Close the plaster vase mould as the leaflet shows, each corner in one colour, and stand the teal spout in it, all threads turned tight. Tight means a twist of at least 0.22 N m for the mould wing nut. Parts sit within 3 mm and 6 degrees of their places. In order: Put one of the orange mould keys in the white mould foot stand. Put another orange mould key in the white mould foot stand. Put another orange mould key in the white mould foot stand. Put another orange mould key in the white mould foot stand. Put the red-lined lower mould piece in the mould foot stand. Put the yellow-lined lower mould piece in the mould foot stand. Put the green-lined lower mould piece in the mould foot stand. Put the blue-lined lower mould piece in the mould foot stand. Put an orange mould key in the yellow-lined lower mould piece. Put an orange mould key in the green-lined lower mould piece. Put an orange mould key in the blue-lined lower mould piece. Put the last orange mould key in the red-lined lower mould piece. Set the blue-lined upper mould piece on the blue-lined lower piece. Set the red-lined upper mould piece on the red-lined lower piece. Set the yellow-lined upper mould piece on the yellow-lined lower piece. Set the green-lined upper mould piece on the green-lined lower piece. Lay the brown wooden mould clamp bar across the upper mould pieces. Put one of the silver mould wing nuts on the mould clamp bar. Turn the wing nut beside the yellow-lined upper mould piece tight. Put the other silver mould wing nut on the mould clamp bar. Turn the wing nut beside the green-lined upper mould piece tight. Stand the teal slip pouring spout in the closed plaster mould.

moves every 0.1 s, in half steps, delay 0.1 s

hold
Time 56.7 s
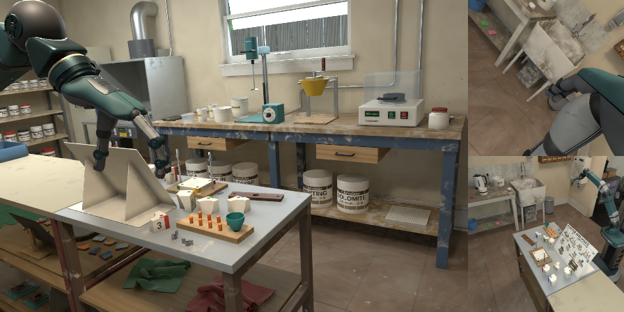C515 R457539378500600500592500461096t515488623i524605624m506606625e356527417

hold
Ri501500500
Ri502500500m501500500
Rm502500500
Rm502500500
hold
Ri501500500
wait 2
R500496500
R500484500e500486500
R500470500e497468501
R500458500e500460500
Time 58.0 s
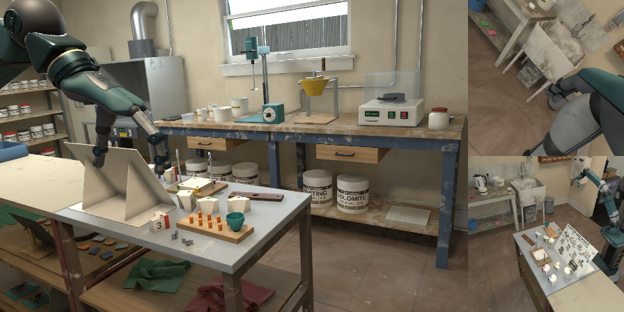C515 R457537378500600500592500461096t515488623i524605624m506606625e356526417

R500450500e508464498
R500450500e508464498
R500456500e503462499
R500460500e500458500
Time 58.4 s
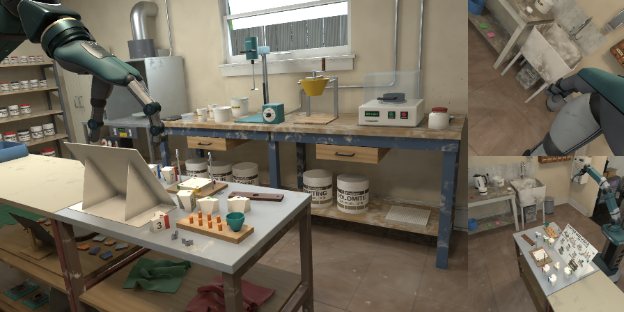C515 R457526378500600500592500461096t515488623i524605624m506606625e357518416

R500458500e500458500
R500460500e499458502
R500460500e500458500
R500458500e500458500
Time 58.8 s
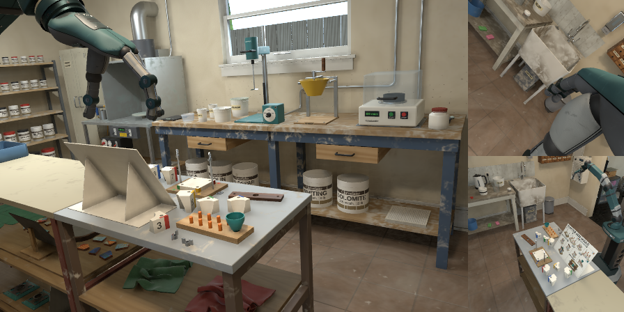C515 R457517378500600500592500461096t515488623i524605624m506606625e357509416

R500458500e499458502
R500464500e495456502
R500474500e488452505
R500486500e491470504
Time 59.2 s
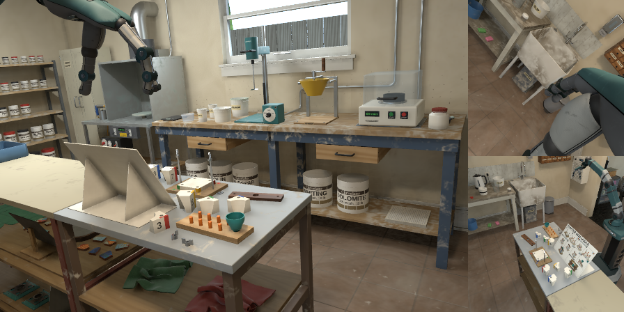C515 R457508378500600500592500461096t515488623i524605624m506606625e357500417

hold
hold
hold
hold
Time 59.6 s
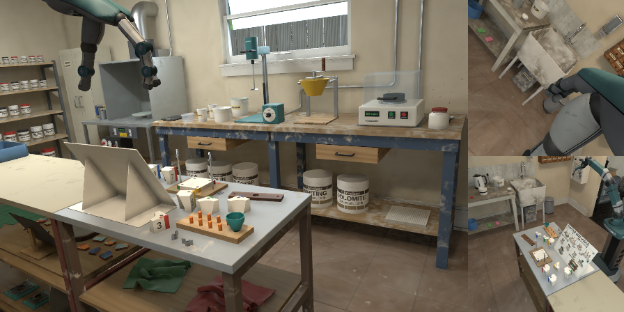C515 R457508378500600500592500461096t515488623i524605624m506606625e356496417

R491494520500498500500
R481490542500494500500
R469492570500490500500
R461500588500486500500
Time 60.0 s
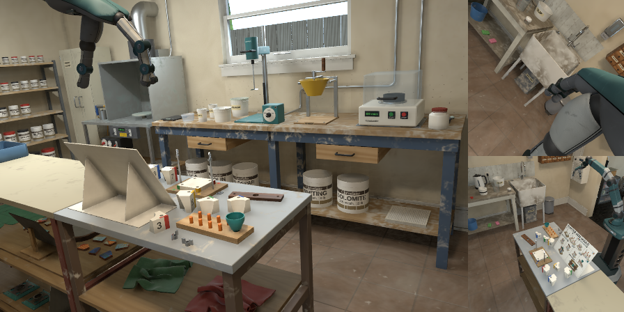C515 R454506384500600500593500463096t515488623i524605624m506606625e352493419

R458508598500484500500
R458512602500484500500
R459512603500482500500
R459514603500482500500
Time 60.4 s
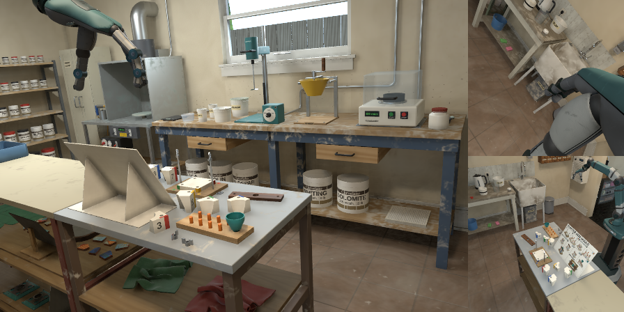C515 R445509405501600500597499475096t515488623i524605624m506606625e336485429

R459514603502480501500
R459514605501480503500
R459514605502478501500
R460516606502478501500
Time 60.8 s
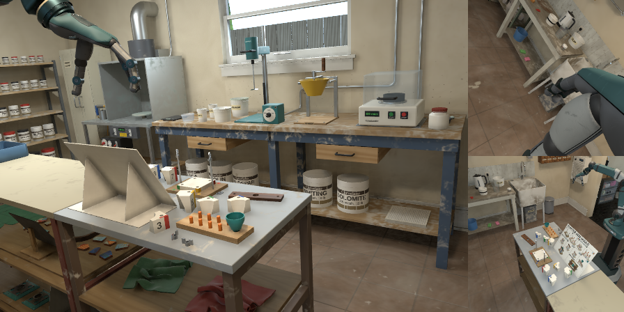C515 R437512424500600500599499488096t515488623i524605624m506606625e322482434

R460514606502476501500
R460514606502476501500
R458516607502474501500
R458516607502474501500
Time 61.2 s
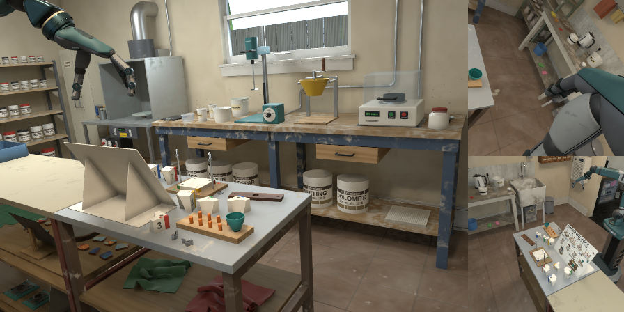C515 R427516448501600500600499508096t515488623i524605624m506606625e312481436

R458516607502474501500
R458516609502472501500
R458514609502472501500
R457516608502472501500
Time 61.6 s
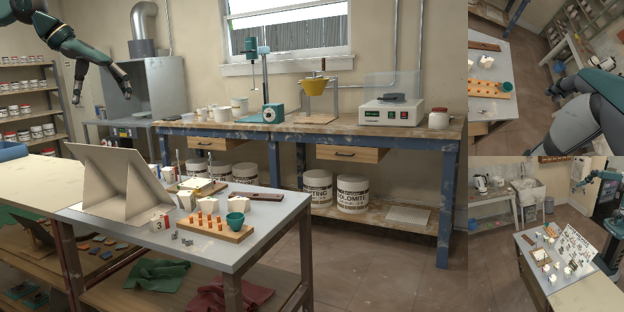C515 R417519470501600500596499528096t515488623i524605624m506606625e307481434

R457516608502472501500
R457514608502472501500
R457516608502472501500
R456518610502472501500
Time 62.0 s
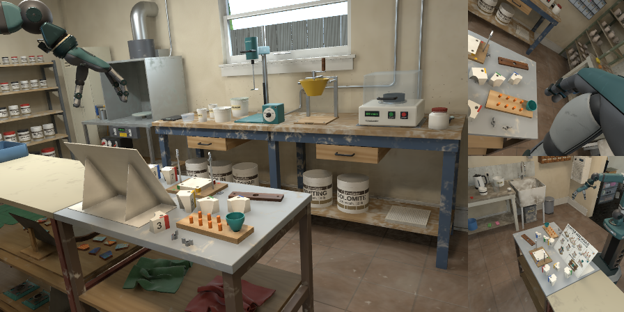C515 R408523491501600500588500548096t515488623i524605624m506606625e307481433

R454518609502474501500
R454516609502474501500
R454516609502474501500
R454518609502476501500
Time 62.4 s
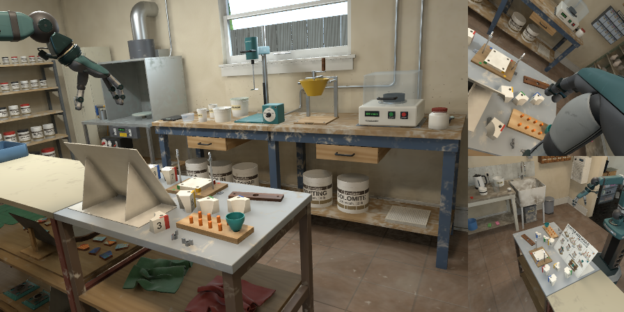C515 R399527513500600499576500565096t515488623i524605624m506606625e311481435

R455518608502476501500
R453518607502476501500
R453518607502478501500
R453518607502480501500
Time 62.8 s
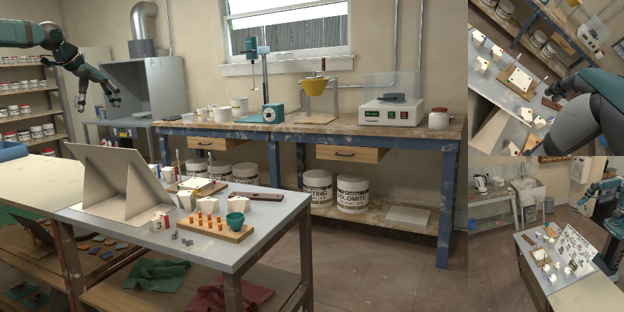C515 R391530532500600499565500576096t515488623i524605624m506606625e317482441

R453518607502480501500
R453520607502480501500
R454524605502482501500
R457526600502484501500
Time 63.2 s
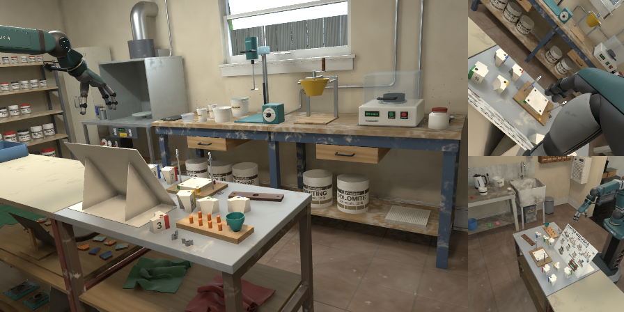C515 R382534554500600499553501585096t515488623i524605624m506606625e323484453

R466526579502488501500
R475526555503492499500
R486516529503496499500
hold
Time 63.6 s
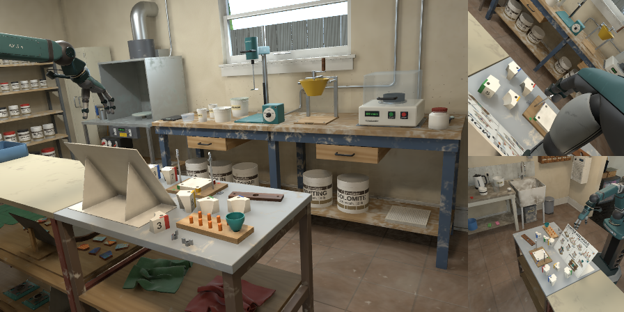C515 R374541572500600500544500590096t515488623i524605624m506606625e326487464

R498500504
hold
hold
hold
B500500498
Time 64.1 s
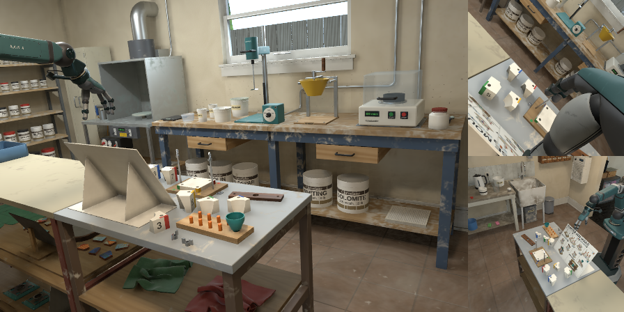C515 R374541572500600500544500590096t515488623i524605624m506606625e326488465

B500500490
B499500479
B499500468
R501500498 B499500458
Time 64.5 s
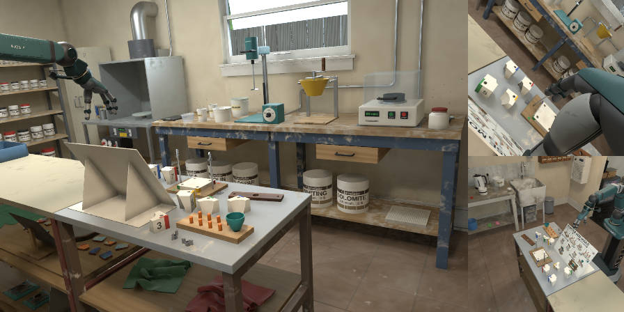C515 R378541570500600500547500588096t515488623i524605624m506606625e327488464

R501500498 B499500449
B499500441
R501498498 B498500434
R503500499 B498500429
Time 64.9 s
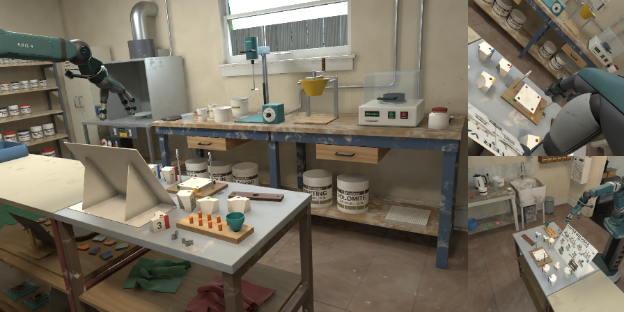C515 R399541556500600500559500580096t515488623i524605624m506606625e332488459

R501500498 B498500426
B498500423
B498500421
B498500422
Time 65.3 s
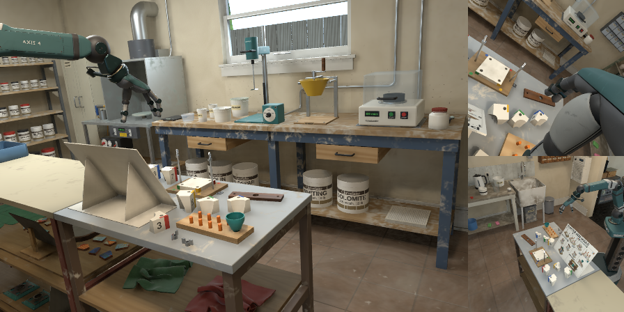C515 R425541530500600500576500565096t515488623i524605624m506606625e339488451

B498500425
B498500428
B498500433
B499500440
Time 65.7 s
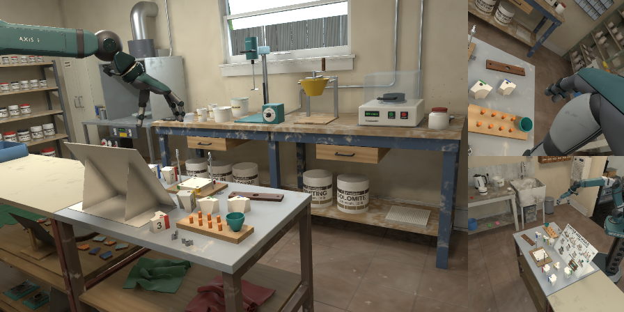C515 R445541499500600500589500546096t515488623i524605624m506606625e343488441

B499500448
R500500500 B499500457
B499500467
R499500502 B499500477
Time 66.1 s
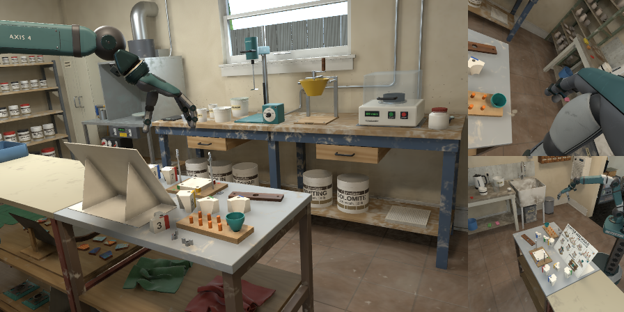C515 R455541474500600500595500531096t515488623i524605624m506606625e345488434

B499500488
R499500502 B502500494
B510500491
B520500482
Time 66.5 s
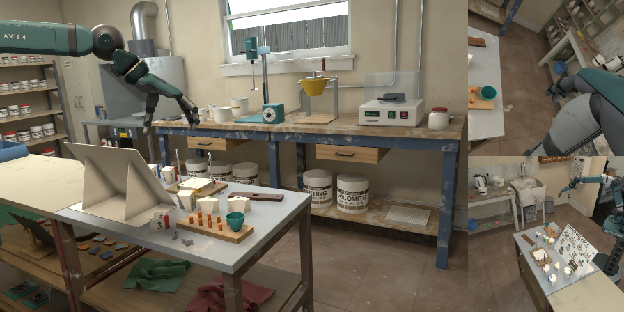C515 R457541467500600500596500526096t515488623i524605624m506606625e345488432

B530499473
R504502497 B540499464
R502500496 B548498457
B555498449
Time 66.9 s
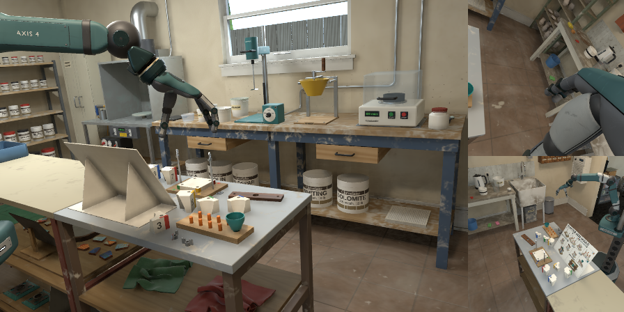C515 R472541453500600500598500519096t515488623i524605624m506606625e358488427

B560497444
B564497441
R501500498 B567496439
B567496438
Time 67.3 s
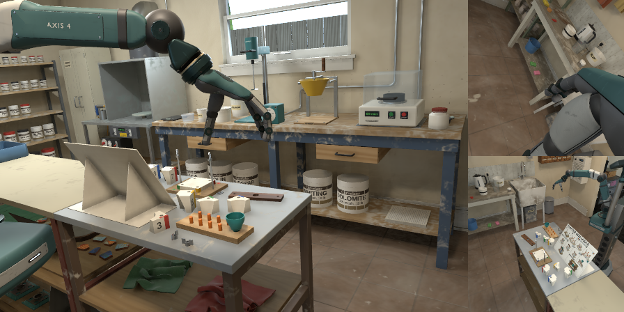C515 R500541420500600500600500502096t515488623i524605624m506606625e383488414

B566496440
B562497444
B557497448
B552497452
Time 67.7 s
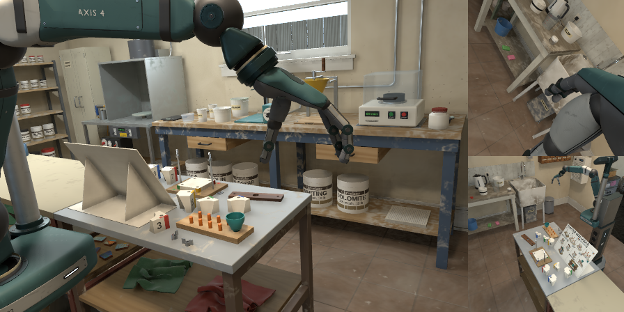C515 R525541379500600500599500484096t515488623i524605624m506606625e408488394

B544498460
R497498501 B535498469
B525499477
B515499487
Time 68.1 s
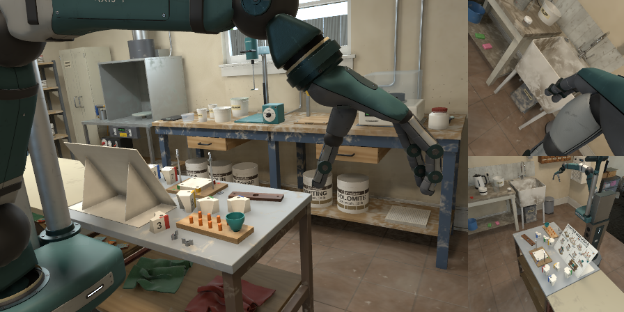C515 R537541348500600500596500471096t515488623i524605624m506606625e423488378

R498498504 B506499496
B503499501
B507499505
B512499509
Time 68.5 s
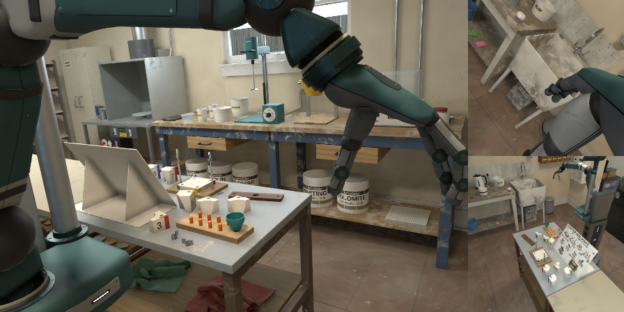C515 R539541343500600500595500469096t515488623i524605624m506606625e426488375

B517500514
B522500519
B527500523
R503502499 B531500527
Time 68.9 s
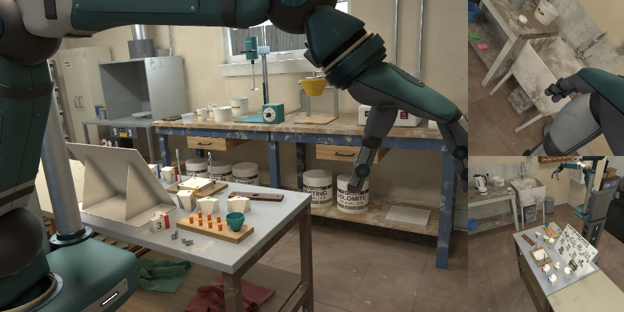C515 R547541344500600500596500472096t515488623i524605624m506606625e433488372

B535501531
B539501535
B543501537
B548502540
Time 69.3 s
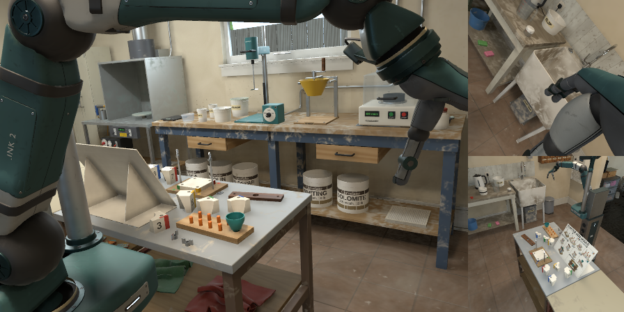C515 R563541348500600500598500480096t515488623i524605624m506606625e447488367

R502500501 B551502543
R501500503 B555503545
B557503547
B560503548
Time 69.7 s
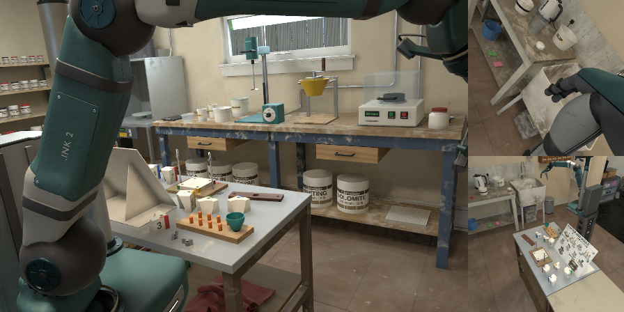C515 R585541358500600500600500492096t515488623i524605624m506606625e468488363

B563503549
B566504551
B568504553
B570504553
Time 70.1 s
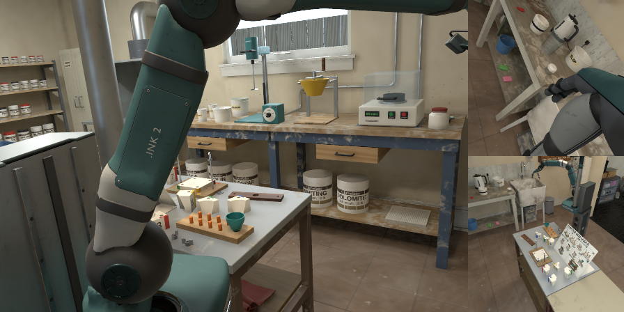C515 R611541374500600500600500507096t515488623i524605624m506606625e494488361

B571504553
B572504554
B574505555
B574505556
